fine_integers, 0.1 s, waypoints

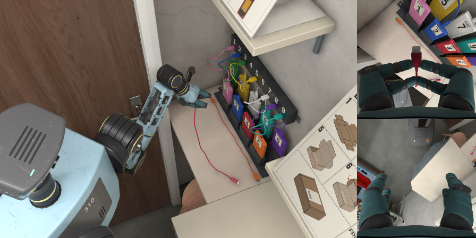R 331 -82 565, 0 0 -100, 0 100 0, 112, tips 19 -66 131, 19 66 131, -19 66 131, -19 -66 131. L 102 615 213, 26 39 -88, 96 2 29, 9, tips 19 13 107, 19 -13 107, -19 -6 108, -19 6 108. Base. Camera 502 -124 1240, -34 50 -80, 87 49 -6
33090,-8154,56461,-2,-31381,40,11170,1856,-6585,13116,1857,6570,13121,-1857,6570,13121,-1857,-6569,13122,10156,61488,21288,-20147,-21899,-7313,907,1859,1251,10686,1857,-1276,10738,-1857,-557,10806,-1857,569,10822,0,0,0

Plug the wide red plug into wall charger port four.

32965,-8145,56482,-2,-31404,15,11170,1856,-6583,13117,1857,6567,13123,-1857,6567,13123,-1857,-6567,13123,9571,60410,32551,-24077,-13904,-8774,0,1859,148,9880,1857,468,9223,-1857,1199,9054,-1857,-1283,9057,7,7,-3
